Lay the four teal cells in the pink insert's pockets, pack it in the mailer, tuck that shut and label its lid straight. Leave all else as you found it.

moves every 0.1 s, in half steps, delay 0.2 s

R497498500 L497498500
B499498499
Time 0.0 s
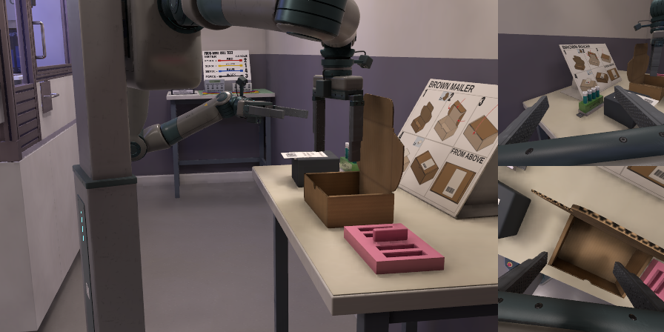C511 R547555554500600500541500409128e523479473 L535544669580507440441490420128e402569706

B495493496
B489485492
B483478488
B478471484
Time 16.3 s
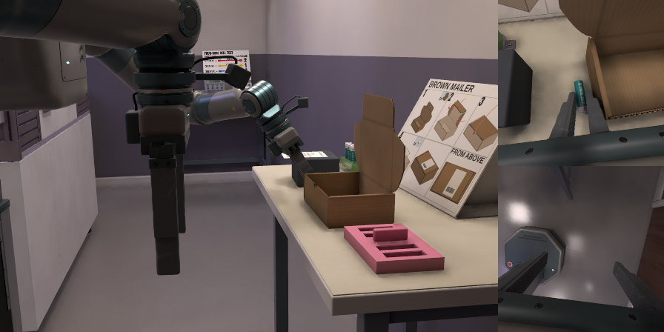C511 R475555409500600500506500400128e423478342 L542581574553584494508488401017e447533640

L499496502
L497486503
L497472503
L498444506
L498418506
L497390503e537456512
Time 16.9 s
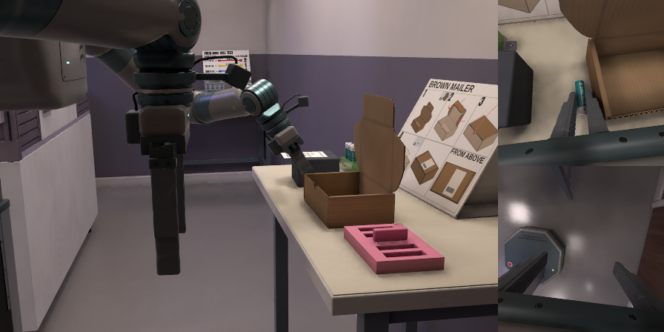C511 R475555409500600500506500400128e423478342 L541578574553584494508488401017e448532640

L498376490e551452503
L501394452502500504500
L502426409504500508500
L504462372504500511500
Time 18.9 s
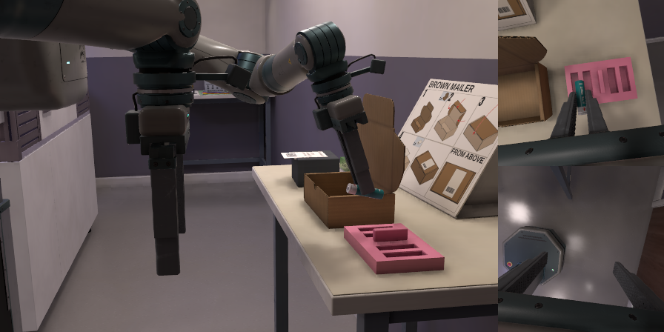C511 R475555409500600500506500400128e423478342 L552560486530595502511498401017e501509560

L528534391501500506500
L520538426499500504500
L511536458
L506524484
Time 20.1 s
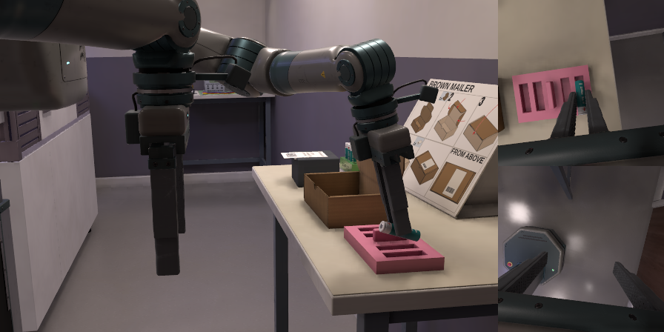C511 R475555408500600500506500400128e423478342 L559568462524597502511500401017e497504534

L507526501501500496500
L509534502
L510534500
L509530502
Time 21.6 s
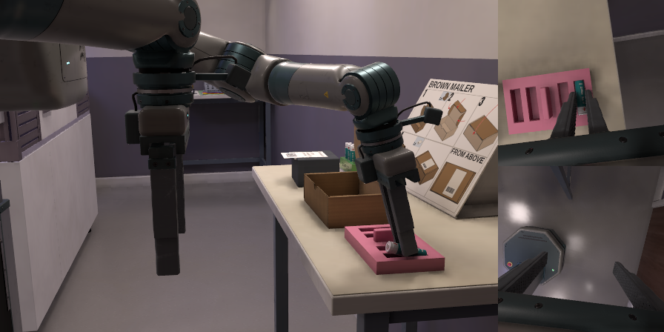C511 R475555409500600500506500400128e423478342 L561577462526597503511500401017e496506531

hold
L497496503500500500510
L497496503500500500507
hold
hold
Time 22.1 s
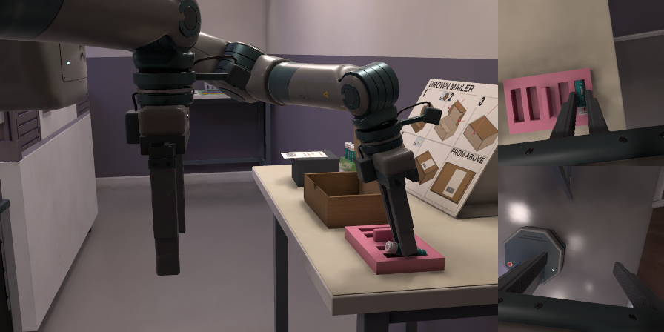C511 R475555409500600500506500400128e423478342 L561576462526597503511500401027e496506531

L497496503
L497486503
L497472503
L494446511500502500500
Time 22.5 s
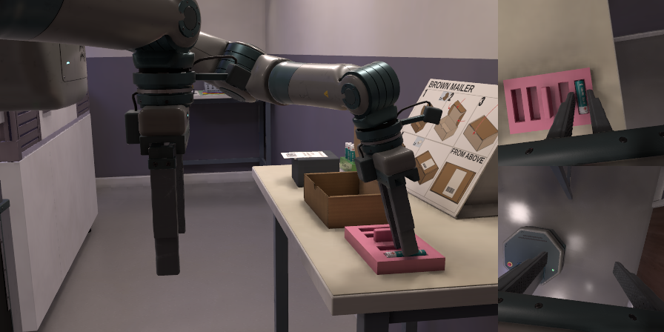C511 R475555409500600500506500400128e423478342 L561576462526597503511500401024e496506531

L491426524502506501500
L480424559505516504500
L470434597509526508500e530498605
L460450630511536512500
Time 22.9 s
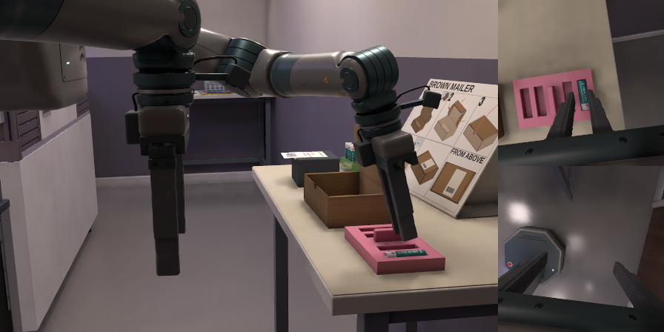C511 R475555408500600500506500400128e423478342 L560567465526597503508501400024e499503536

L457462646514540514500
L457468653514542514500
L457472656516542516500
L460476659516542516500
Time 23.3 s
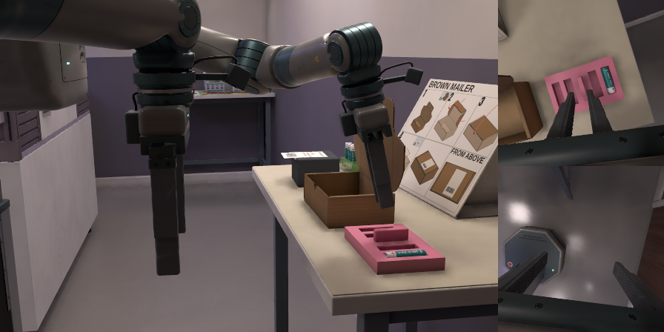C511 R475555409500600500506500400128e423478342 L555560485521598505489507401024e503504558

L463478659516542516500e505466639
L466480661516542516500e501458638
L469480661516542516500e495452636
L469482661514542517500e490444632
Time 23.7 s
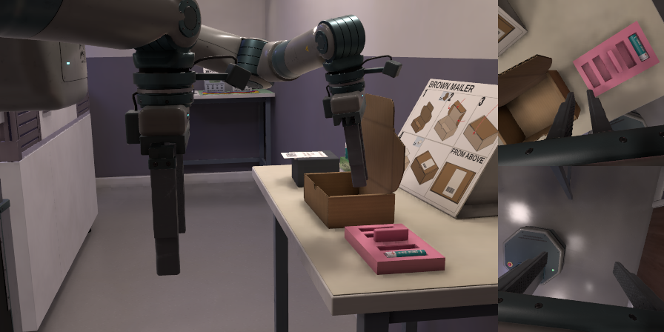C511 R475555409500600500506500400128e423478342 L549557508516598508467513407024e503501580

L470484662514542517500e484444627
L473486662514542517500e477448623
L476488664516542516500
L482488664514542514500
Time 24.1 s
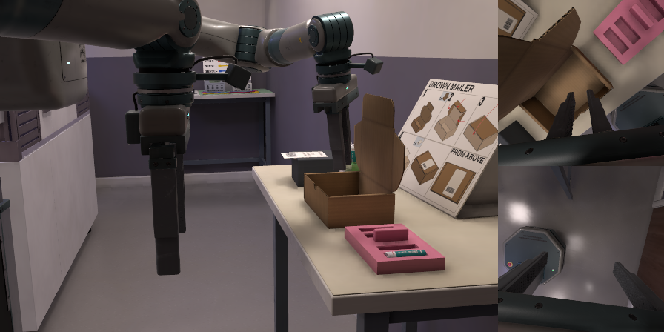C511 R475555409500600500506500400128e423477342 L545555532511599513446517418024e501493601

L486490665516542516500
L493490663516542516500
L499492662516544516500
L507494661514544514500
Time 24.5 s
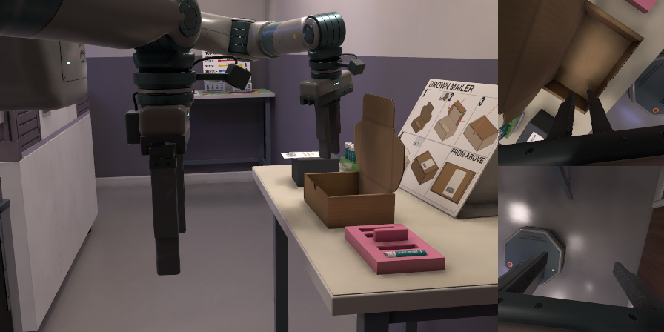C511 R475555409500600500506500400128e423477342 L543553557507598519428518433024e495488618

L516496660514544514500
L523496661514544514500
L530498659517544514500
L538500658517544514500
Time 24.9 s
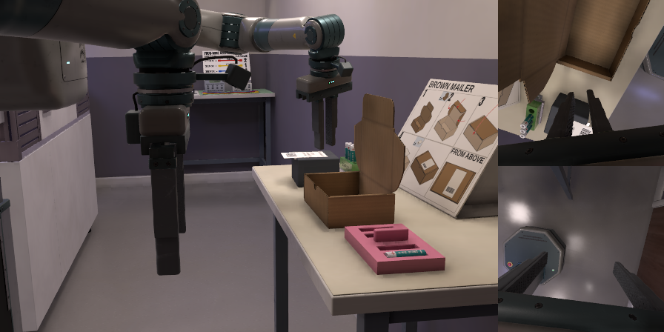C511 R475555409500600500506500400128e423477342 L545553581504597524413516453024e487484630

L546502655515544513500
L553502653515542513500
L559504649515542513500
L567506645515544513500
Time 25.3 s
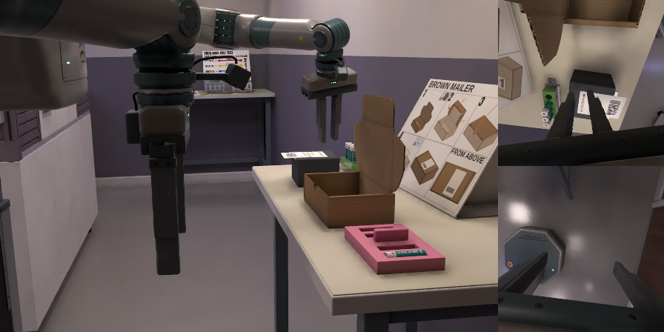C511 R475555409500600500506500400128e423477342 L553553608503595532403511478024e483481637

L573508635515544513500
L581516600515546513500
L580526558515544513500
L564546514512536510500
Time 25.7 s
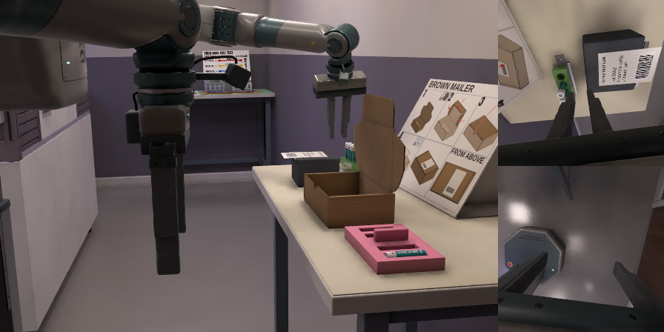C511 R475555409500600500506500400128e423477342 L562555626504593537400505499024e483479637

L541562487509524505514
L521562481
L507552485
L502534494501502498500
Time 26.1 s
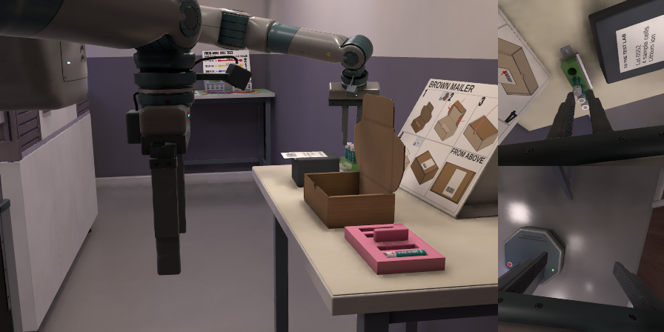C511 R475555409500600500506500400128e423477342 L571563627506591541401500514038e489483629

hold
hold
hold
hold
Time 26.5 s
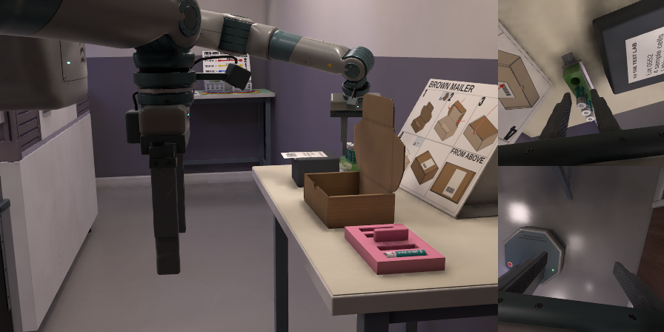C511 R475555409500600500506500400128e423477342 L571567626506591542401500515038e489485628

hold
hold
L496498502
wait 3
L497498500500500500462
hold
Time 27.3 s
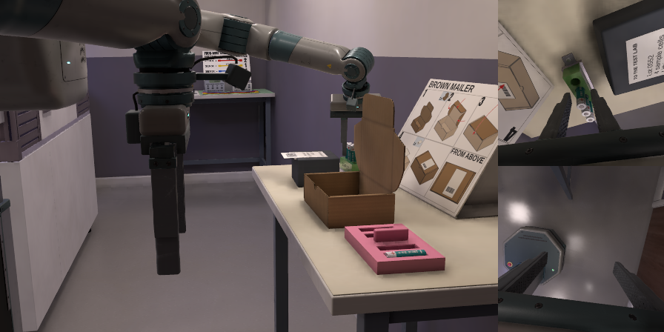C511 R475555409500600500506500400128e423477342 L571567626506591542401500515038e489485628

hold
hold
L497496500
L497488500
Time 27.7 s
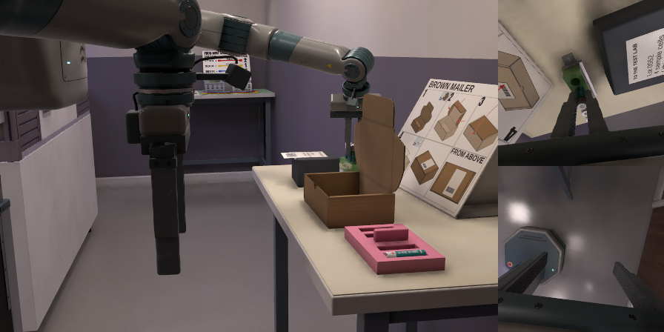C511 R475555409500600500506500400128e423477342 L571567626506591542401500515017e489485628

L497472500
L495444496498498499500
L489420488497496497500
L470416457489486491500
L450428425483476486500
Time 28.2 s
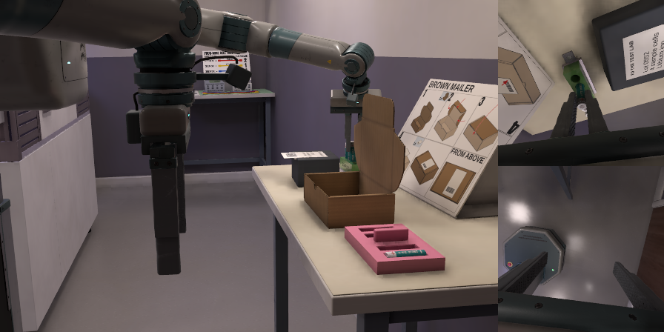C511 R475555409500600500506500400128e423477342 L571561626507591542401501515017e489482629

L436450398478468479500
L430468383475464477500
L431480376473462476500
L435484371471460476500
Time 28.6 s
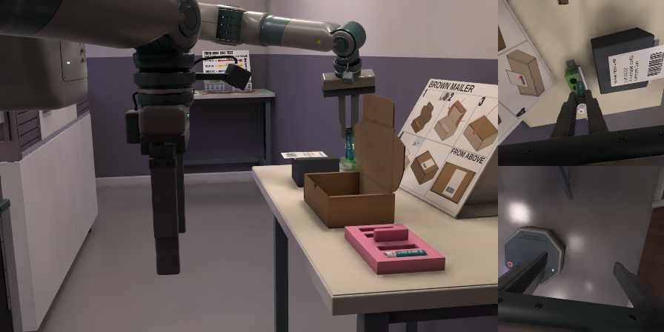C511 R475555409500600500506500400128e423477342 L562552610511594533401513498017e484479635

L443488368471460476500
L450488366469460475500
L458492362469460475500
L465494363469460475500e516526474
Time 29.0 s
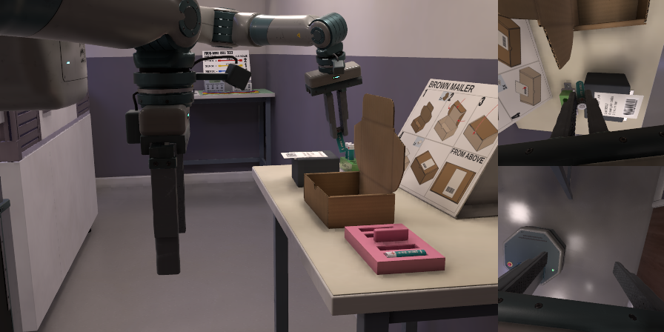C511 R475555409500600500506500400128e423477342 L554550590519596522406524475017e482481637

L472494361472460474500e524526465
L479496361472462474500
L487498358472462474500
L493500357472462474500
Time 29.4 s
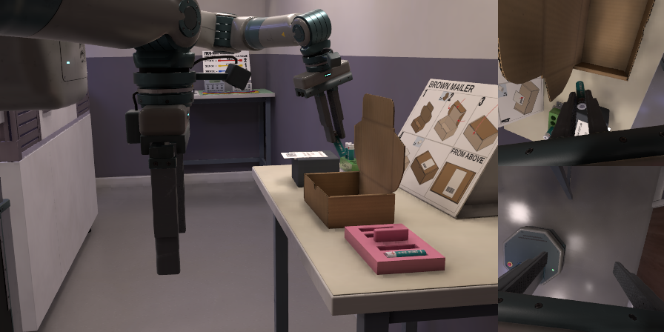C511 R475555409500600500506500400128e423477342 L551549571527595514416530455017e485485633

L500502355470460473500
L508502354470460473500
L513502355470462473500
L516504355470462473500
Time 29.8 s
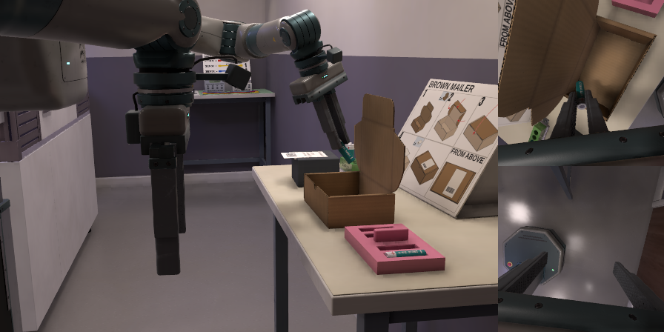C511 R475555409500600500506500400128e423477342 L551549549538592507432533434017e491492623

L516506355470462473500
L516506355470460473500
L513508355472460472500
L512510357473462473500
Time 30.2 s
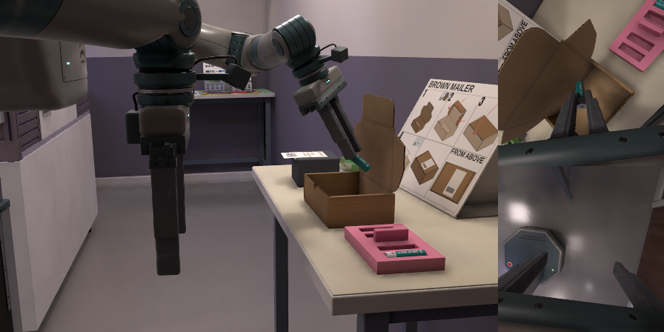C511 R475555409500600500506500400128e423478342 L554551527549587503452530418017e497500607

L507514359473462473500e520538369
L507516359472462472500e524508370
L503520360472462472500e528478365
L502524362472462472500e527462359
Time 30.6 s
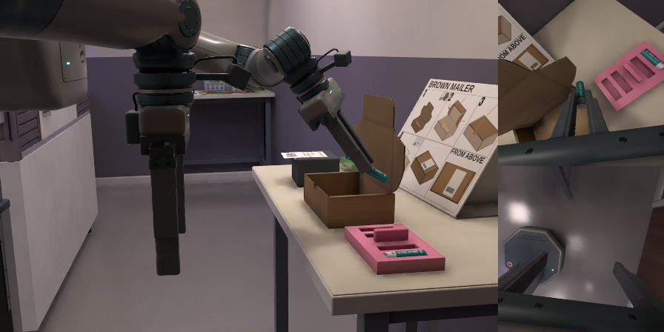C511 R475555409500600500506500400128e423478342 L556553505560580502474522406017e500507587

L498528364470462473500e521458352
L497532368472462474500e512458344
L494540381475466477500e499468349
L492546403478472479500e491478366
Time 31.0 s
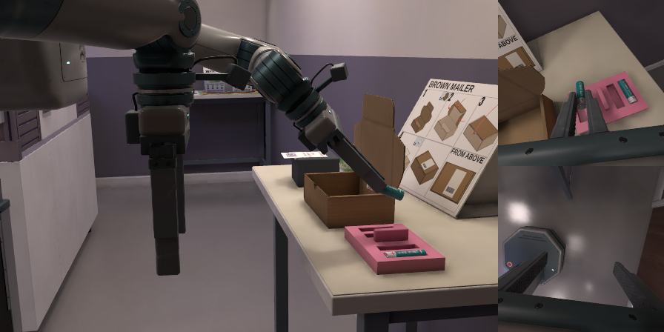C511 R475555409500600500506500400128e423478342 L557558484571571505497511401017e504501565

L492546434483480486500e488494402
L494540464
L496528486
hold
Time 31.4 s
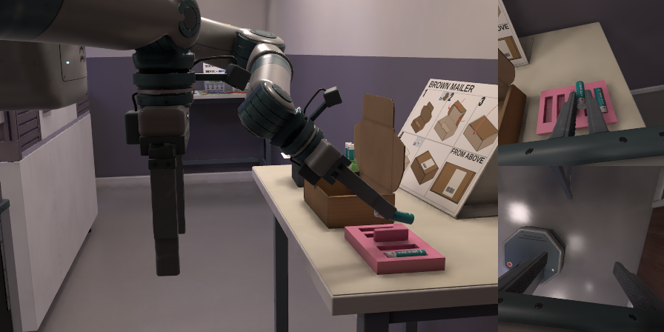C511 R475555408500600500506500400128e423478342 L556565471576565508510501401017e503499548

hold
hold
hold
hold
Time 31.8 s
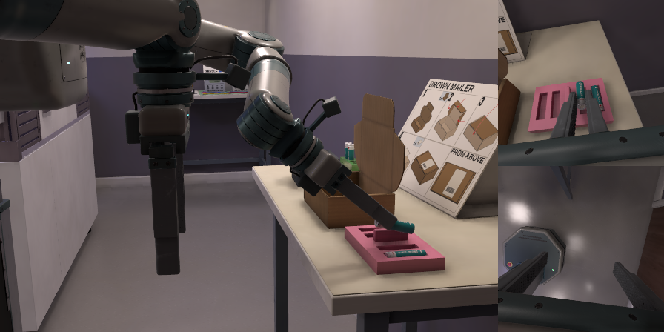C511 R475555409500600500506500400128e423478342 L556567470576565508511500401017e503500547

hold
L499502502
L500506503
L503518500
L504528501
L506534499
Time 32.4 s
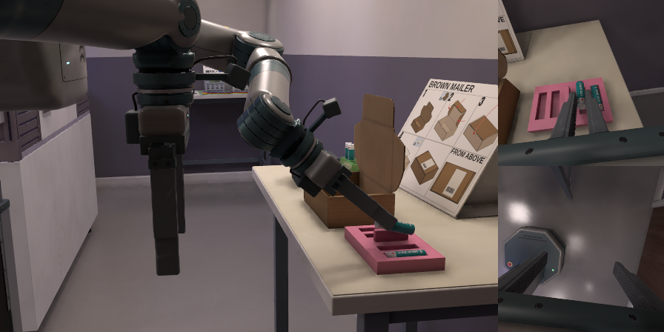C511 R475555409500600500506500400128e423478342 L556568470576565508511500401017e502501547

L507536501
L506530499
L506520502
L502510501
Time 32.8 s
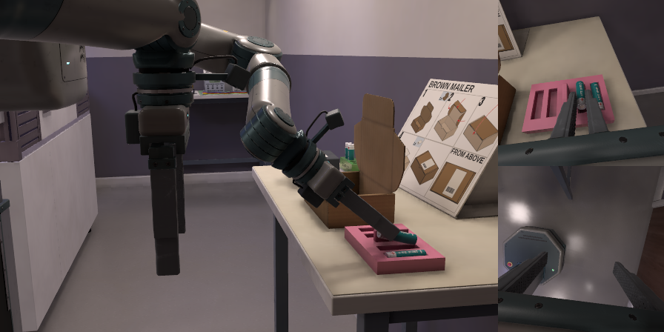C511 R475555409500600500506500400128e423478342 L558574470576565508511500401017e501504546

hold
hold
hold
hold
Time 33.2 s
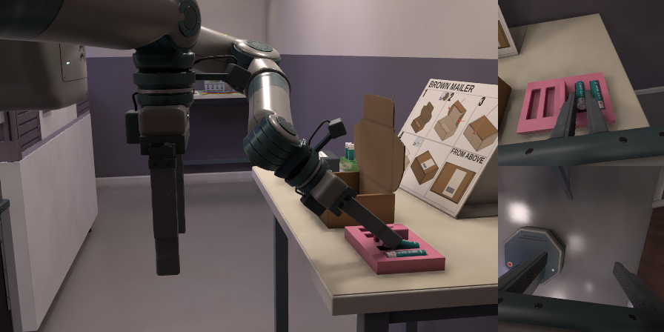C511 R475555409500600500506500400128e423478342 L558575470576565508511500401017e501505545

L497498503500500500510
L499498502500500500507
hold
hold
L497492503
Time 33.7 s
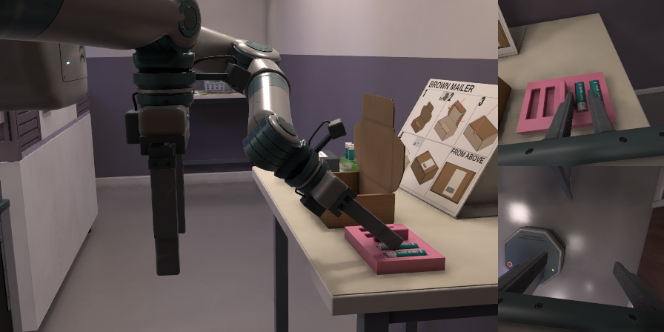C511 R475555409500600500506500400128e423478342 L558575470576565508511500401024e501505545

L497480503
L498458506
L499430514502504501500
L500418538508510506500
